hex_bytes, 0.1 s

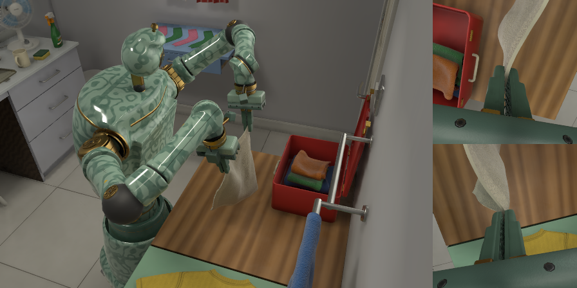R -5 739 839, 19 97 16, 92 -12 -36, 3. L 75 738 1037, 6 98 -17, -93 12 35, 4. Base. Camera 1026, -2 61 79, 100 4 0

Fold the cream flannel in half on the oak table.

800800800800800800FE87E1804801800800800F1C800800800
